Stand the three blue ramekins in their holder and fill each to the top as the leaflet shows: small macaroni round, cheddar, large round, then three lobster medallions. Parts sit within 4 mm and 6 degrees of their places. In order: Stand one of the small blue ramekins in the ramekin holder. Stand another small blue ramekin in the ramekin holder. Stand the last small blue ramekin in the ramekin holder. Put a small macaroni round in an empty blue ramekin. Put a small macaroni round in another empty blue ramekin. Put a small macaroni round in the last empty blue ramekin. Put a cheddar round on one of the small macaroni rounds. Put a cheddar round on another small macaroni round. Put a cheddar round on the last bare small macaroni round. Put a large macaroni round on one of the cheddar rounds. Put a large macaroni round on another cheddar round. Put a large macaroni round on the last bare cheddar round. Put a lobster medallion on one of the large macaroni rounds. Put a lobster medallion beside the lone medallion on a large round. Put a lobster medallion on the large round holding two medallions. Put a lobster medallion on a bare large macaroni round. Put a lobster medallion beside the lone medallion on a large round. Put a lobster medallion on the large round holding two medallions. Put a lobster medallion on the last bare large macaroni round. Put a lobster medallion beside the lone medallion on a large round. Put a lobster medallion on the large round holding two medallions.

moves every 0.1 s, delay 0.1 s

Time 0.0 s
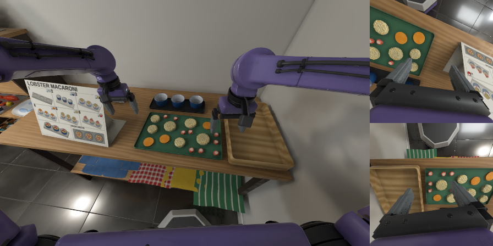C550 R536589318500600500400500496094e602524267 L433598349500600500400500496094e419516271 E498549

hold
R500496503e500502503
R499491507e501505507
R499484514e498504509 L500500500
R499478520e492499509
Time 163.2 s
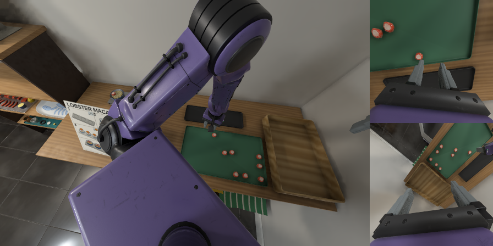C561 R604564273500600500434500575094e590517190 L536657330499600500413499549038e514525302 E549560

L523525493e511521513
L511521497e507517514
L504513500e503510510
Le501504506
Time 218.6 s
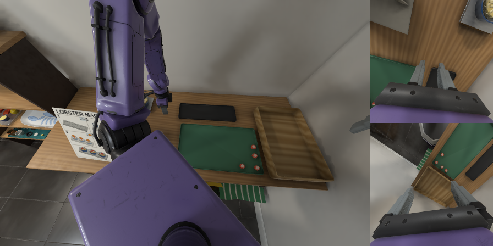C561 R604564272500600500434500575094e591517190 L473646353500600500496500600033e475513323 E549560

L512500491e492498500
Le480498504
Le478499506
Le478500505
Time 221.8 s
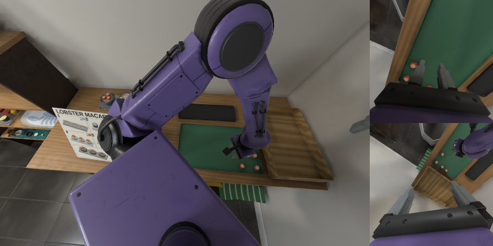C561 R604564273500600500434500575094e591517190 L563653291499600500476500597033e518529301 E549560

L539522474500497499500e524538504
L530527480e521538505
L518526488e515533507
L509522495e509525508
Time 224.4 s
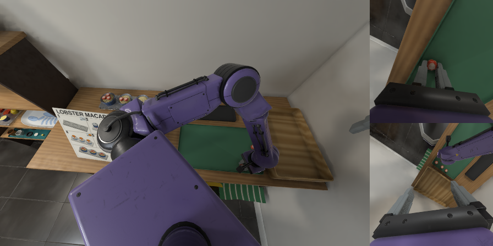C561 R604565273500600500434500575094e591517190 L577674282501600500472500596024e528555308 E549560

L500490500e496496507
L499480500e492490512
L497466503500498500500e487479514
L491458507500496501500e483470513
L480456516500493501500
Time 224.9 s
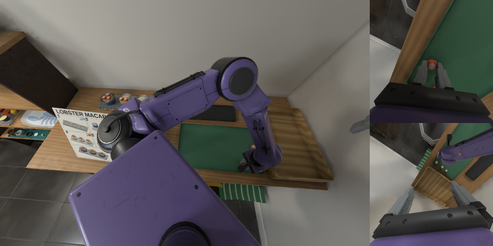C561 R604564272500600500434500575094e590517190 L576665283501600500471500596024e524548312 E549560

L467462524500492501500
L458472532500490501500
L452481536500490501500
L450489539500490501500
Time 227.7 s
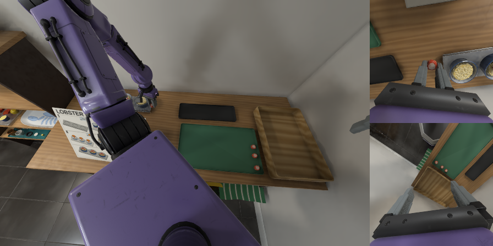C561 R604564273500600500434500575094e591517190 L445650370501600500408501539024e438523330 E549560

L443501531501490501500e488515509
L443501530501490501500e491517511
L444501529500490500500e495519514
L444502529500490500500e497522517
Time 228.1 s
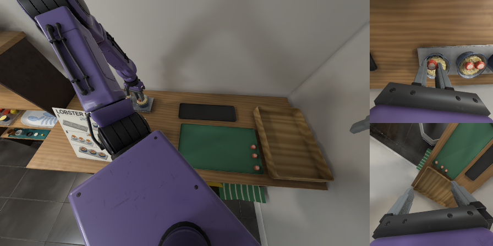C561 R604564273500600500434500575094e591517190 L427651380500600500404500528024e434527333 E549560

L446503528501490500500e498525518
L450504526501490501500e499527518
L458505522501491501500e499527516
L469507516500492501500e499524513
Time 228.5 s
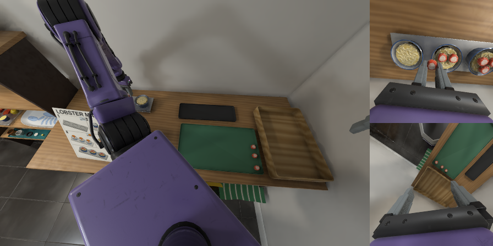C561 R604564272500600500434500575094e591517190 L407652391501600500401501516024e433536339 E549560

L479508510500494501500e498520510
L489506505500496500500
L496503502501498500500
hold
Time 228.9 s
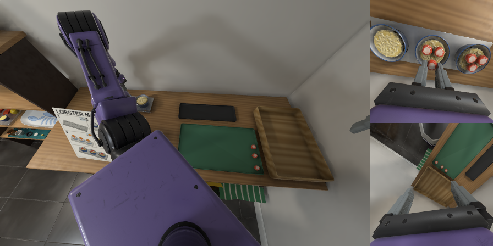C561 R604564272500600500434500575094e591517190 L397655395500600500400500507024e432544343 E549560

hold
hold
L502501499
L504502499
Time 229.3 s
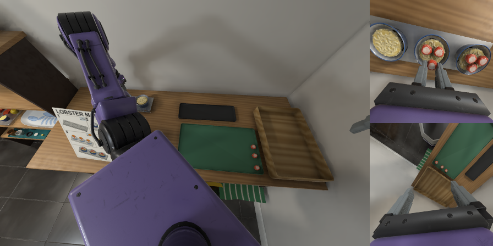C561 R604564273500600500434500575094e591517190 L397655395500600500400500507024e432544343 E549560

L503503499
L502505499
L501507499
L500509500
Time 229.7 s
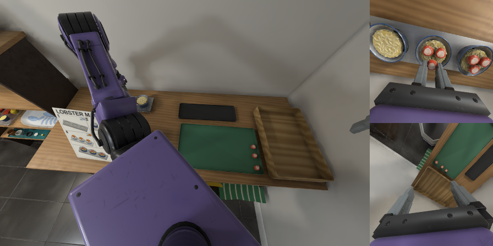C561 R604564273500600500434500575094e591517190 L398656395500600500400500507024e432544343 E549560

L500509500
L500508500
L500505500
L500503500500500500510
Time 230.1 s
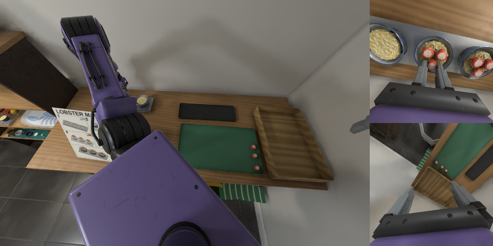C561 R604564272500600500434500575094e591517190 L399660395500600500400500507024e432547344 E549560

L500501500500500500507
hold
hold
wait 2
L501492499
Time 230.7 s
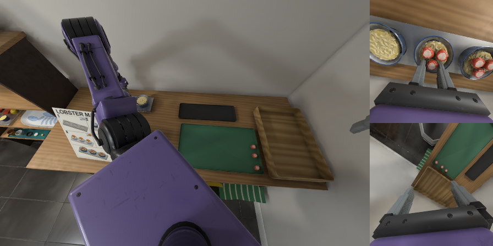C561 R604564272500600500434500575094e591517190 L398660395500600500400500507031e431547344 E549560

L505484497500501500500
L517482492500503500500
L532486486500505500500
L545491480500508500500
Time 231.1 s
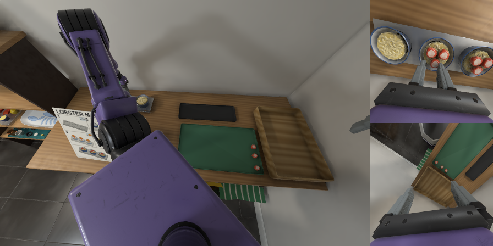C561 R604564272500600500434500575094e591517190 L402655393500600500400500509031e434543343 E549560

L554494477500510500503
L558497475499512500500
L559498474499512500500
L558499474499512500500
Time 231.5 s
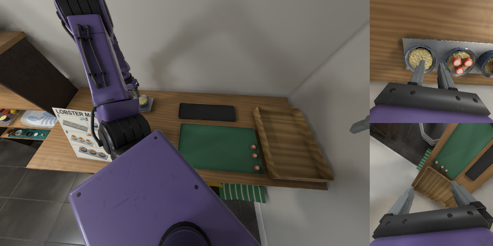C561 R604564273500600500434500575094e591517190 L422653385500600501402500522034e442532340 E549560

L558500474500512499505
L558500474500512499500
L559500474499512500500
L559500474499512500500
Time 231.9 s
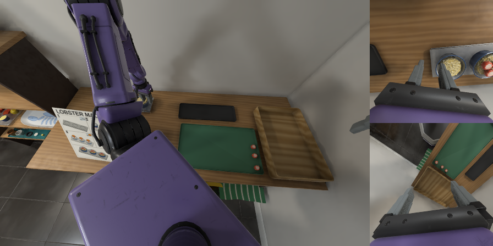C561 R604564273500600500434500575094e591517190 L446653374500600501408499539039e456524337 E549560

L559500475499512500500
L558500474500512499500
L558500475500512499500
L558500474500511499500
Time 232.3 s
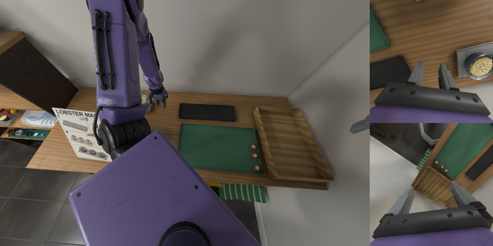C561 R604564273500600500434500575094e591517190 L468653365499600500415499553039e469520333 E549560

L558500475499511499500
L558500475499512499500
L559499475500512499500
L559499474500512500500
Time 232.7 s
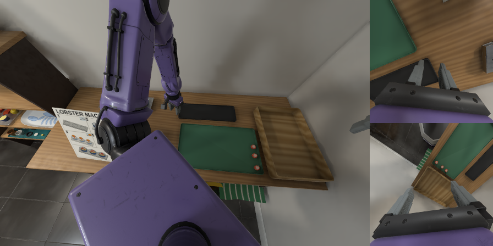C561 R604564273500600500434500575094e591517190 L487653357500600500423500563039e479519330 E549560

L559499474500512500500
L559500475500512499500
L559500475499512499500
L559500476499512499500
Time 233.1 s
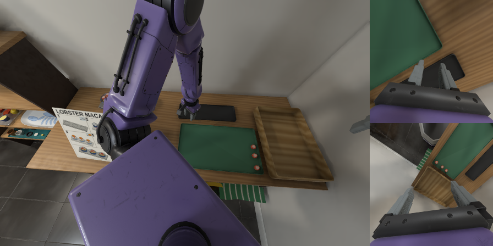C561 R604564273500600500434500575094e590517190 L509653347499600501433499575039e494520322 E549560

L559499476500512499500
L560499476500511499500
L560499475500511499500e528509473
L560499475499512499500e526511474
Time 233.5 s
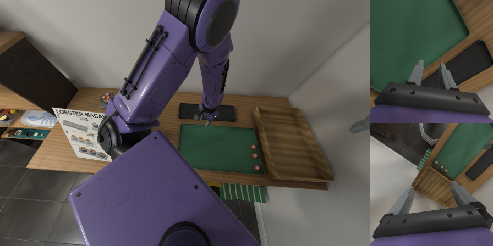C561 R604564273500600500434500575094e591517190 L533653336499600500447499585039e508523310 E549560

L559499475500512499500e524513477
L559500475500512499500e519514486
L559500475500512499500e515515495
L558500475499512499500e513518503
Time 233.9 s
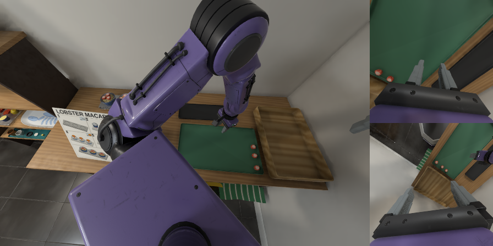C561 R604564273500600500434500575094e591517190 L555653327500600500461500592039e516528303 E549560

L558500475500512499500e513520506
L558501476500512500500e514525509
L559503475500512500500e515531510
L558507476500512499500e517538511
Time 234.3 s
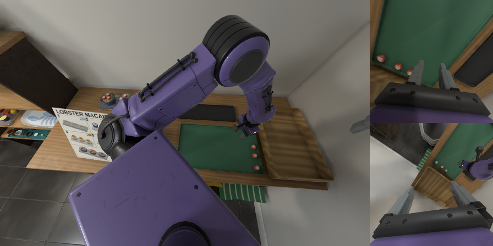C561 R604564273500600500434500575094e591517190 L577654317499600500476500597039e522537306 E549560

L555512477500511499500e518545510
L545520481500509499500e516548509
L534525486500507499500e513549508
L520526492500505499500e508540506
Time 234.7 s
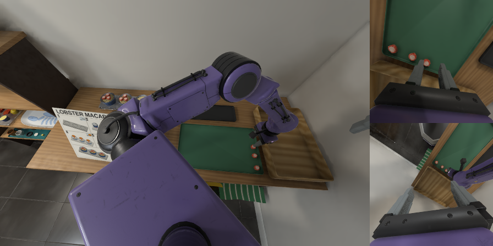C561 R604564273500600500434500575094e590517190 L594660310499600500488500599039e527555309 E549560

L510522497e504529505
L503514499e501515504
L500506500
hold
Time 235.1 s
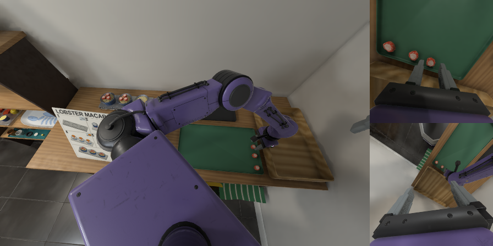C561 R604564273500600500434500575094e590517190 L597666309499600500490500600039e529562310 E549560

hold
hold
L501506499
L501512499e501512501
L501516498e501516501
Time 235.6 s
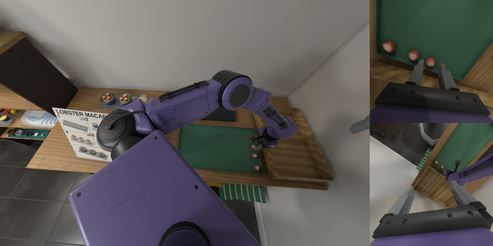C561 R604564273500600500434500575094e591517190 L597667309500600500490500600039e529565311 E549560

L501515499e501516502
L501513499e501514501
L501509500
L500506500
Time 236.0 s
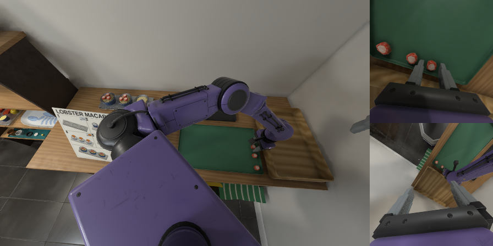C561 R604564273500600500434500575094e590517190 L598673308500600500490500600039e529570311 E549560

hold
hold
hold
L500500500500500500480
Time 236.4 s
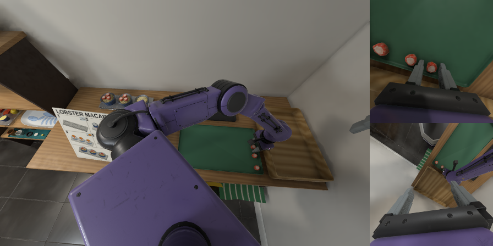C561 R604564273500600500434500575094e591517190 L598674308500600500490500600039e529570311 E549560

hold
hold
hold
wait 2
L500490500
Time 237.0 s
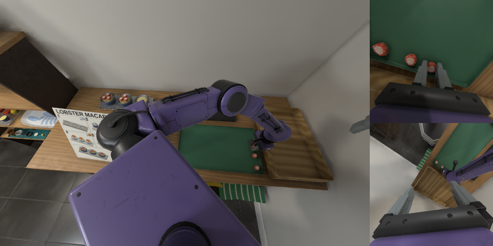C561 R604564273500600500434500575094e591517190 L598674308500600500490500600023e529570311 E549560

L499480500
L496466502
L489458505
L476456511
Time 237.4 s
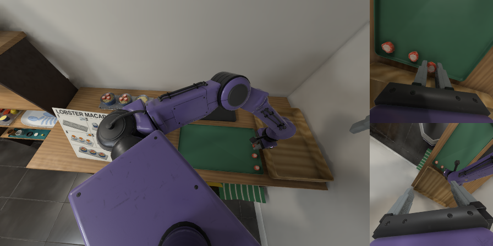C561 R604565273500600500434500575094e590517190 L596663309500600500490500600023e527560313 E549560

L461462517
L449473522e467453525
L443483525e465461525
L441492525e464468523
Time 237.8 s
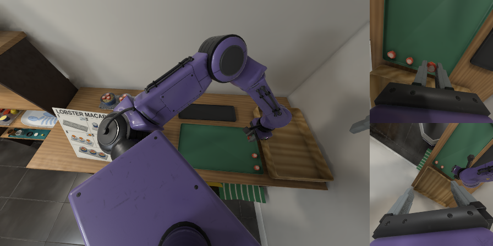C561 R604564273500600500434500575094e591517190 L583653315501600500490500600023e520546319 E549560

L441496526e465473521
L440499525e464477520
L440500526e464479518
L439501526e463482516
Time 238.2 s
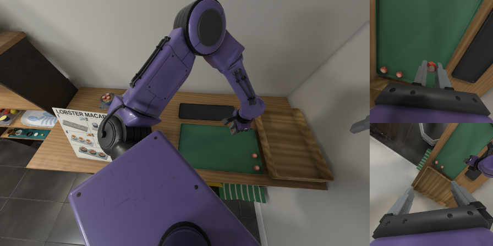C561 R604564273500600500434500575094e590517190 L561651325501600500490500600023e506535327 E549560

L440500526e462484515
L440500526e460486514
L440500527e459488513
L440501527e458490512
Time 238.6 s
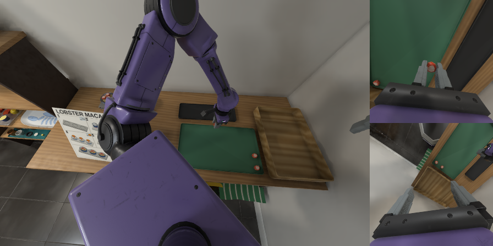C561 R604564273500600500434500575094e591517190 L536651335501600500490500600023e488527333 E549560

L440501526e456492510
L440500526e455493508
L440500526e453495506
L440500526e451497504
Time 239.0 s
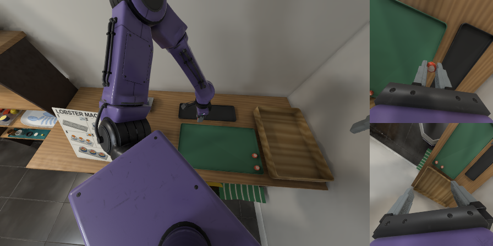C561 R604564273500600500434500575094e591517190 L515651345501600500490500600023e471524337 E549560

L439501526e450499502
L439501526e450501499
L439501526e450502496
L440501526e458501492
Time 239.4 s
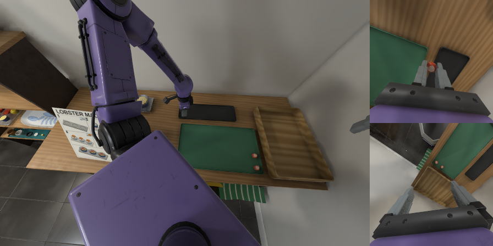C561 R604564273500600500434500575094e591517190 L495651353501600500490501600023e456525337 E549560

L440501526e471497489
L440500526e481495489
L439500526e485495490
L440499527e485498492
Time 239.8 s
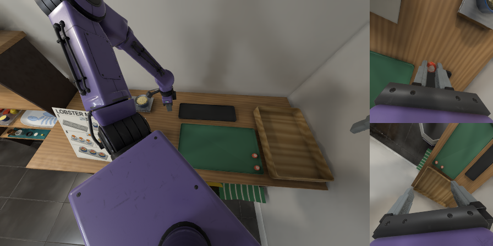C561 R604564273500600500434500575094e591517190 L471651364501600500490500600023e441524333 E549560

L439500526e488500495
L439500526e492501498
L439500526e494504501
L441501526e494507503
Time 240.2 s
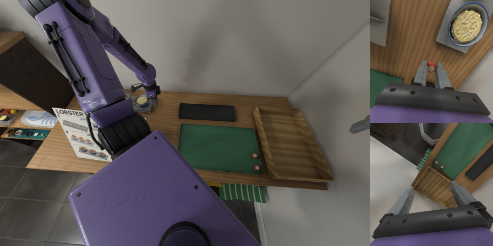C561 R604564273500600500434500575094e591517190 L451651372500600500490500600023e437524332 E549560

L443502525e492511505
L448503523e493513507
L455505519500500500500e494513509
L467507514e498512509
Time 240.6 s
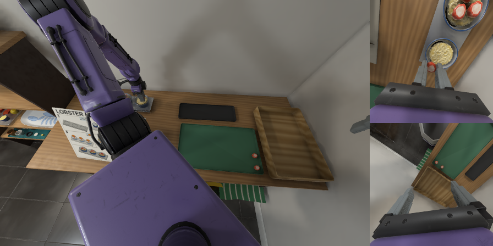C561 R604564272500600500434500575094e591517190 L429652382500600500490500599023e434529334 E549560

L478508509e500511509
L489506505
hold
hold
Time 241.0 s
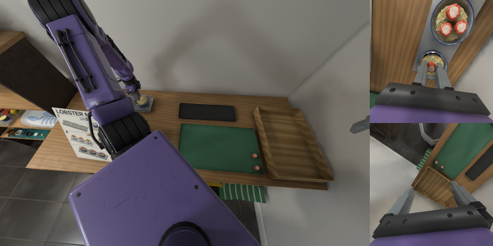C561 R604564272500600500434500575094e591517190 L423655385500600500490500599023e433532336 E549560

hold
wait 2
L500503500
L500506499e503503504
L500509499e505505506
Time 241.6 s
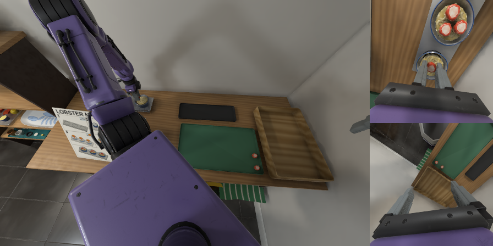C561 R604564273500600500434500575094e591517190 L423656385500600500490500599023e434533337 E549560

L500510499e505506507
L500509500e504506506
L500508500e504505505
L500505500e504503504
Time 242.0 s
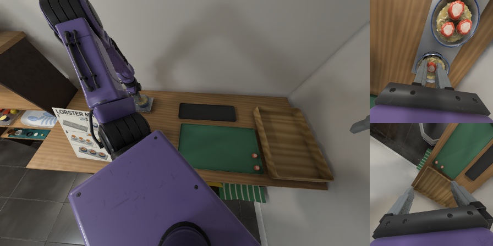C561 R604564272500600500434500575094e591517190 L423659385500600500490500599023e435534339 E549560

L500503500500500500510e504501503
L500501500500500500507
hold
hold
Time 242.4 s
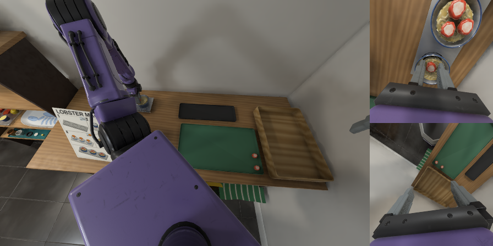C561 R604564273500600500434500575094e591517190 L423660385500600500490500599030e436535340 E549560

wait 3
L501491499e506493498
L505484497e513486496
L517482491
L532486484
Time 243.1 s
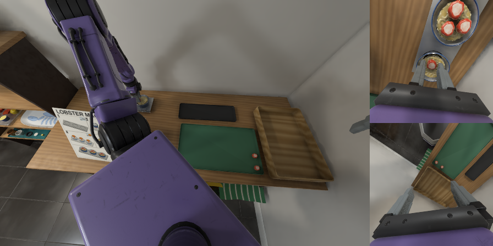C561 R604564272500600500434500575094e591517190 L425656383500600500490500600030e440531339 E549560

L545491477
L553495473500500500503
L556497471
L557499471
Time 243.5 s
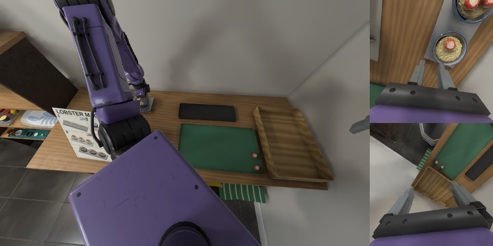C561 R604564273500600500434500575094e591517190 L441653376500600500490500599033e448526337 E549560

L557499470
L553500471
L536500480e518494494
L517500491500500499503e499498497
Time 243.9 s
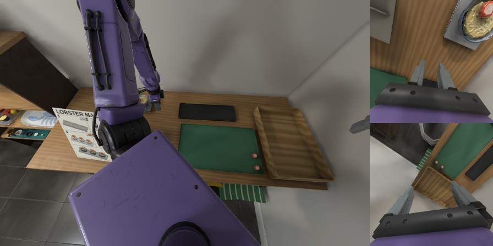C561 R604564273500600500434500575094e591517190 L461653365500600500490500599033e461521334 E549560

Le484500500
Le479501500
Le479502501
L503500499e483502500
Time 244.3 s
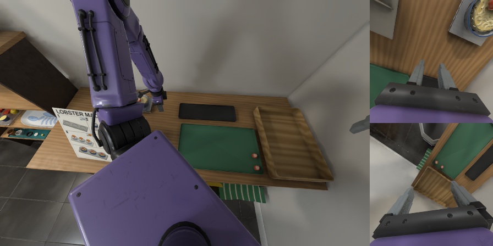C561 R604564272500600500434500575094e591517190 L463653364501600500490500599036e459520333 E549560

L521499490e504498499
L541499480500500501503e528496497
L554500472e545494494
L558500470e548495491
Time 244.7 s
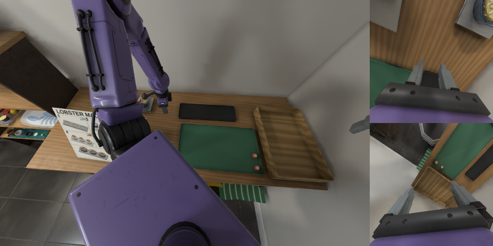C561 R604564272500600500434500575094e591517190 L473653360500600500490500599039e460520333 E549560

L558500470e547496488
L557500470e545498485
L556500470e543499483
L557500470e541500481
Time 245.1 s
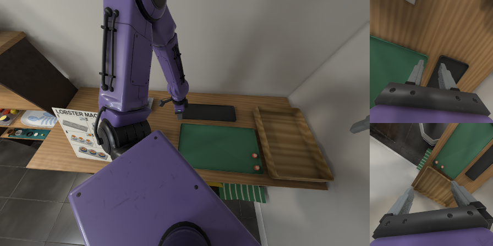C561 R604564273500600500434500575094e590517190 L494653348499600501490499599039e478518329 E549560

L558500470
L558500470
L558499470
L558499471
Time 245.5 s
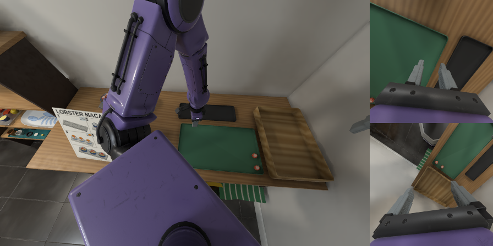C561 R604564273500600500434500575094e590517190 L517653336499600501490499599039e496519318 E549560

L558500471
L558500470
L558500470
L558499470
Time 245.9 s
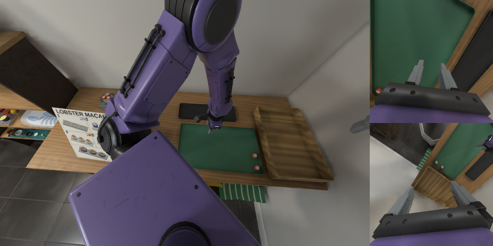C561 R604564273500600500434500575094e591517190 L536653326499600500490499599039e505521311 E549560

L558500471
L558499471e521516485
L557500470e518518494
L557500470e516521501
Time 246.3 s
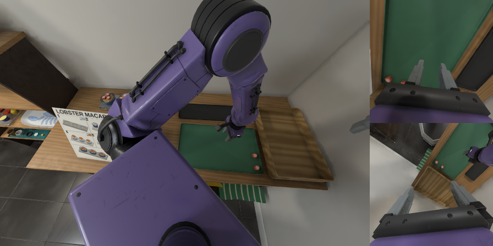C561 R604564273500600500434500575094e590517190 L558653316499600500490500599039e515526303 E549560

L557501471e517525504
L557503472e519531505
L556507472e520537505
L554513473e521545505
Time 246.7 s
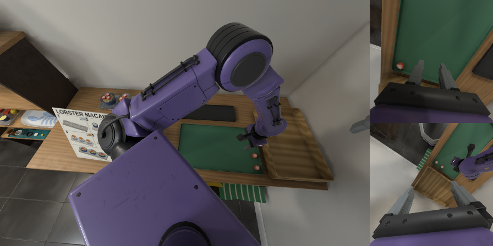C561 R604564273500600500434500575094e591517190 L581654303499600500490500599039e523539304 E549560

L545520477e519548504
L534525483e516547503
L520526490e510539505
L509523496e504528507
